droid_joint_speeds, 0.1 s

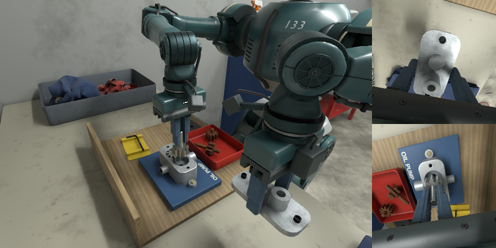R joints 97 6 -96 83 -82 87 -15, 448 40 141, -1 -1 -100, 100 2 -1, 11. L joints 93 61 -86 110 -87 96 -40, 429 278 164, 0 1 -100, -100 -1 0, 58. Torso joints 355. Base. Camera 667 398 432, -47 -72 -51, -84 54 1

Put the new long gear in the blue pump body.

[-0.12, 0.05, -0.05, 0.07, -0.11, -0.16, 0.01, 1.00, 0.00, 0.00, 0.00, 0.00, 0.00, 0.00, 0.00, 0.56, 0.000, 0.000, 0.000, 0.00]
